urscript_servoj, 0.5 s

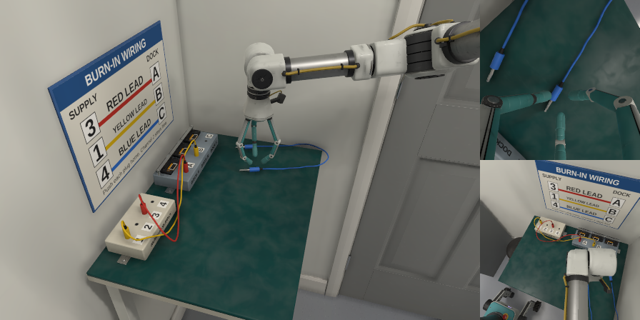R joints 25 58 -35 89 61 -83 -96, 503 -511 55, 0 1 -100, -39 92 0, 31, tips 0 -22 200, 19 10 200, -19 11 199. Torso joints 505. Base. Camera 319 288 669, 22 -76 -60, -96 -28 0
servoj([0.4276, 1.0038, -0.6050, 1.5464, 1.0574, -1.4568, -1.6762])
rq_move(210)
set_thumb([0.000, -0.022, 0.200])
set_index([0.019, 0.010, 0.200])
set_middle([-0.019, 0.011, 0.199])
set_torso([0.505])
set_base([0.000, 0.000, 0.0000])

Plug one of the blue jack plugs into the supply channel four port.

servoj([0.4375, 0.9586, -0.6341, 1.4837, 1.0186, -1.4299, -1.6823])
set_index([0.019, 0.011, 0.199])
